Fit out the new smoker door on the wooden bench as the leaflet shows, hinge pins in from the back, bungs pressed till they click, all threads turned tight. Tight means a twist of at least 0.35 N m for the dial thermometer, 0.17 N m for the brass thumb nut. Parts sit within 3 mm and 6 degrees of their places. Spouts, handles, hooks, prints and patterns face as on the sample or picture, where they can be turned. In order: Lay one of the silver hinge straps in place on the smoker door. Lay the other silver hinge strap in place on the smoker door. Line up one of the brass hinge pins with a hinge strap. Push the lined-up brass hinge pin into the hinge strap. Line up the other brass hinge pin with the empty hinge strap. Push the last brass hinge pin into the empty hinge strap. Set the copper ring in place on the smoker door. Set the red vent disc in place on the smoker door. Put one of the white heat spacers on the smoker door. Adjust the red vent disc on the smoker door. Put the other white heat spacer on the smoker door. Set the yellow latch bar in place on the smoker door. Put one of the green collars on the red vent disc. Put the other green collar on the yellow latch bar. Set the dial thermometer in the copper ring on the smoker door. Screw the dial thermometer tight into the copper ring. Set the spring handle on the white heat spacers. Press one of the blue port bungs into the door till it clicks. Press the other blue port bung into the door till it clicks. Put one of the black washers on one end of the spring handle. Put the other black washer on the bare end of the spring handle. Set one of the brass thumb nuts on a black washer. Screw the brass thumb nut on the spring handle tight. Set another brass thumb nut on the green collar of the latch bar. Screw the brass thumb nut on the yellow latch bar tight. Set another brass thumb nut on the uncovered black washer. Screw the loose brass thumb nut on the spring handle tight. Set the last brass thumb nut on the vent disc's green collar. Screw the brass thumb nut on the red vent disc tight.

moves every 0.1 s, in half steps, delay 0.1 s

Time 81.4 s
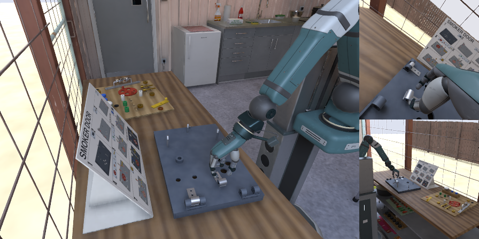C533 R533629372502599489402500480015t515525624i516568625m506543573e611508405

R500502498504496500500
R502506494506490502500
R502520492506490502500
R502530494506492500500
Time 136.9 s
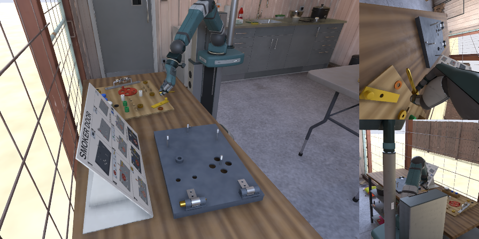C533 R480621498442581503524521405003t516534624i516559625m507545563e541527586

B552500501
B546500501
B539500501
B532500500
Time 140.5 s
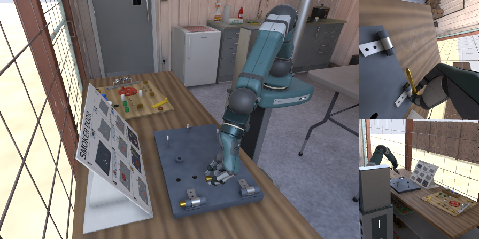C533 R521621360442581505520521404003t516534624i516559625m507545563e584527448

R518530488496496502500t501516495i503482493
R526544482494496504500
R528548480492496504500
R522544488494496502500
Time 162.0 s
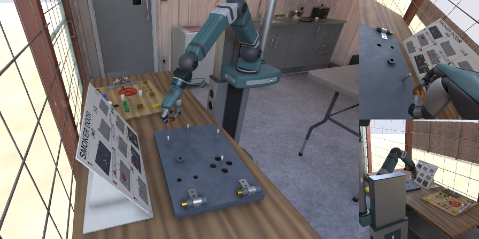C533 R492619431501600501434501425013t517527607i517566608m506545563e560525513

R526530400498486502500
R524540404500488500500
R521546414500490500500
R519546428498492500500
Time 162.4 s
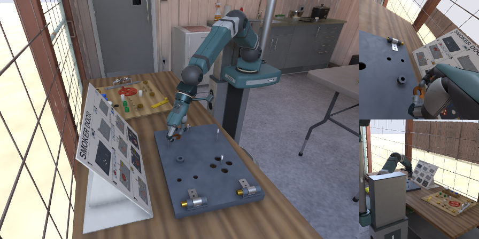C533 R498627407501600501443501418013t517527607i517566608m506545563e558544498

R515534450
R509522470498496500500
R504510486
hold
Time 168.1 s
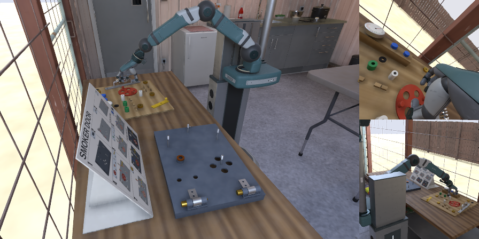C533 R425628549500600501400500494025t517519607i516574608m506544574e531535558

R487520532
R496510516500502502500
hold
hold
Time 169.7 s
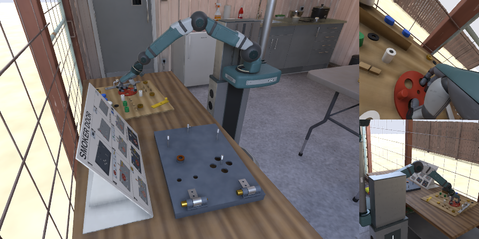C533 R422645554500600501400500497025t517519607i516574608m506544574e525545559

Rt500503500i501495500
Rt500501499i500497499
Rt501509497i502490496m500500498
Rt502515495i503485493m500500497
Rt501514496i502487495m500500497
Rt501516495i502485494m500500497
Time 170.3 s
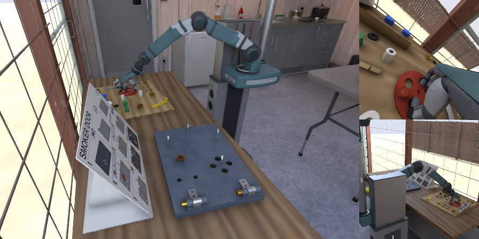C533 R422645554500600501400500497021t516521606i517570607m506544572e525545559

Ri503484494m500500497
Rt502517495i503483493m500500497
hold
R502502498t502518494i503482492m500500497
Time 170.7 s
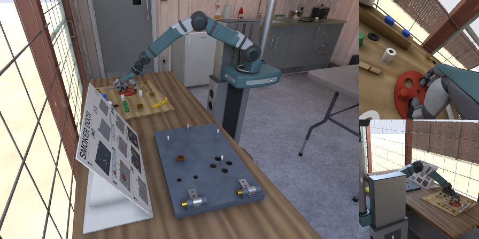C533 R422645554500600501400500497020t517522607i517570608m506544568e525545559

R502492498
R504476498t502519493i504481491m500500497
R506440496
R514412494498502500500t502520491m500501498
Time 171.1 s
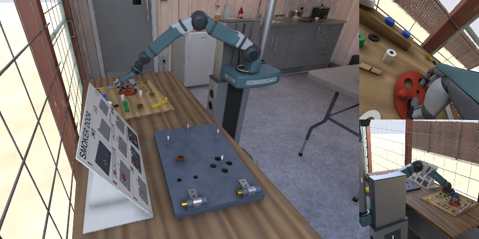C533 R423642553500600501400500497020t517521608i518570608m506544565e528541559

R528400488496502500500
R542404479496502500500
R567432467496500500500
R587464455496498500500
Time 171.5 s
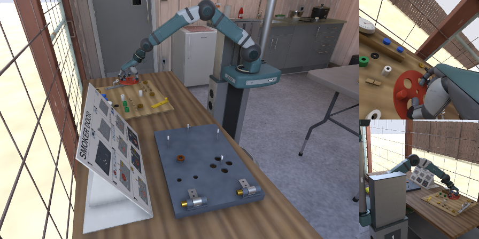C533 R429624551500600499400500498021t517522607i519570608m506545563e535529558

R597486450496496498500
R599494450496496498500
R599498450496494498500
R599498448496494498500
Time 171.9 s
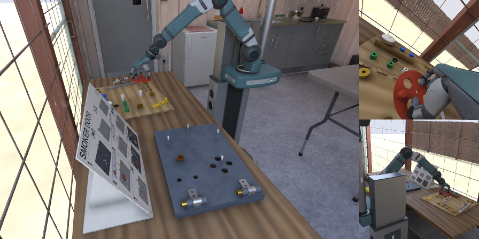C533 R452619539500600495400499495021t517522607i519570609m506545563e553514554

R599500448496492498500
R599500448496490498500
R601500446496490498500
R599500446496488498500
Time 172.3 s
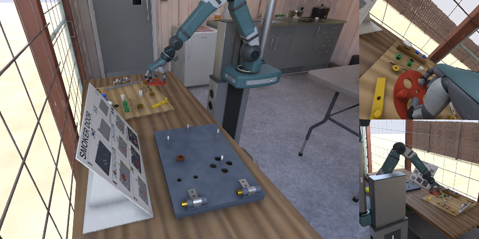C533 R473619529501600493401500489021t517522607i519570609m506545563e566506552

R593500450498486498500
R583502455500486498500
R561502465500488500500
R538500477
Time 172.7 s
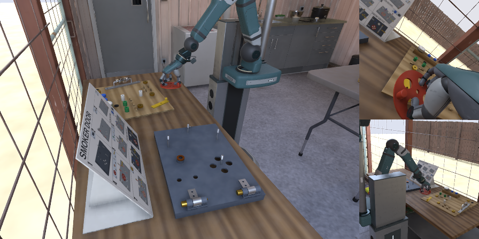C533 R492620519502600492402500479021t517522607i519570609m506545563e576503552

R518498486500496498500
hold
hold
hold
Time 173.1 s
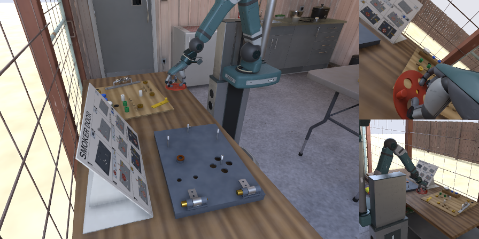C533 R496620517502600492403500477021t517522607i519570609m506545563e577502552

hold
Rt503520492m500500499
B502500500
B507500500
B516500500
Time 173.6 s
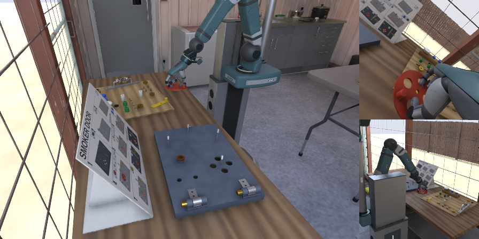C533 R496620517502600492403501477021t518522608i519570609m506545563e577502551

B524500500
B532500501
B539500501
B546500501
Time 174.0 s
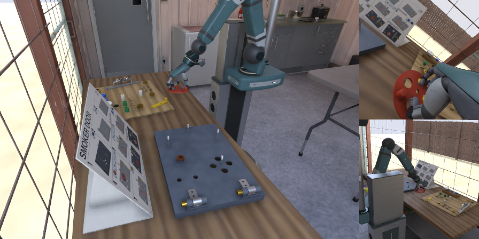C533 R500620505502600492403501477021t518522608i519570609m506545563e582502537

B552500501
B557500501
B561500501
B565500501
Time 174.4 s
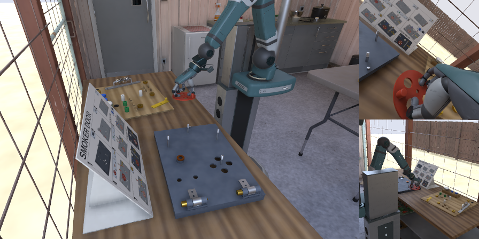C533 R507620482502600492403501476021t518522608i519570609m506545563e590502514

B568500501
B569500501
B569500501
B569500501
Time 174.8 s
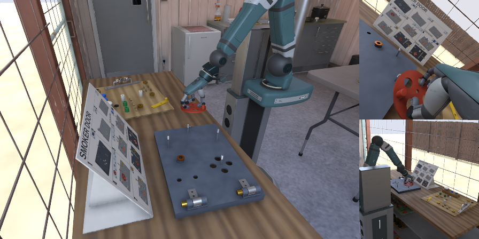C533 R516620457502600492403500476021t518522608i519570609m506545563e597502492

B567500501
B565500501
B562500501
B557500501
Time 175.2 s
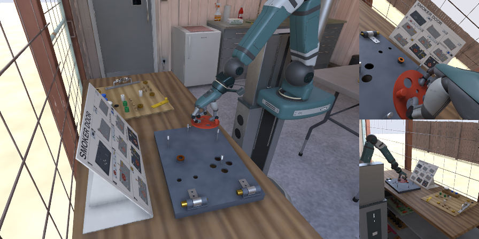C533 R526620429502600492403500476021t518522608i519570609m506545563e607502464

B552500501
B546500501
B539500501
B532500501
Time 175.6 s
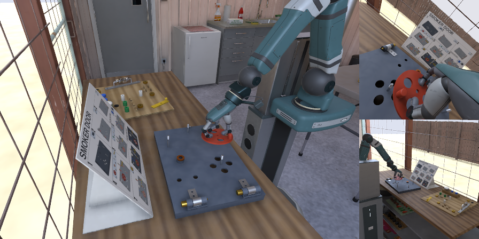C533 R534620406502600492403500476021t518522608i519570609m506545563e615502442

B525500501
B517500500
B508500500
R500498502
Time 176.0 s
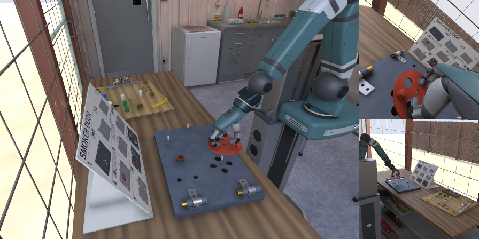C533 R538620394502600492403500475021t518522608i519570609m506545563e619502430

hold
hold
hold
hold
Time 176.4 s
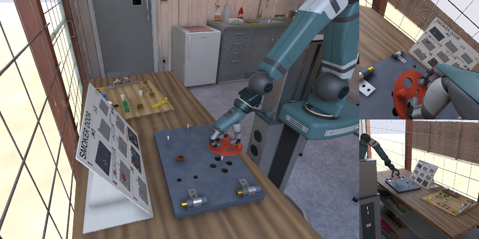C533 R538620395503600492403500475021t518522608i519570609m506545563e619502430

R500500500
R498508500
R496518500
R496520500
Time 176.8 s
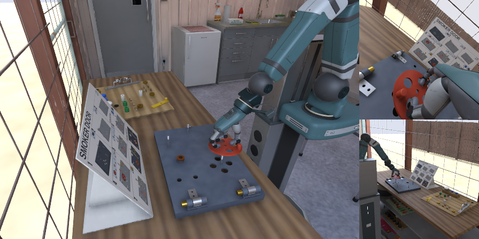C533 R537621395502600492403500475021t518522608i519570609m506545563e618503430

R496516500498502502500
hold
R502500500500500500500
hold
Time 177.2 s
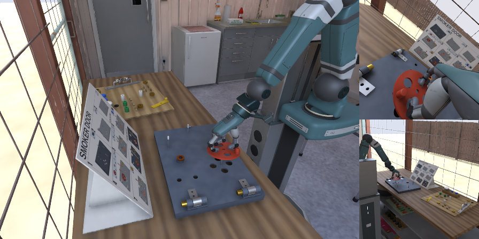C533 R536625395502600491403500476021t518522608i519570609m506545563e614504429

R500498500t503520491
R500500500
R500510500
R500522500
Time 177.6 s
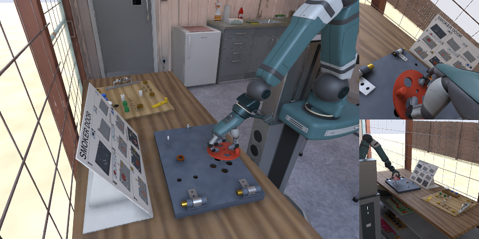C533 R537625395502600492403500476021t520522607i519570609m506545563e614504429

R502524500
R502520500
R502514500
R500510500
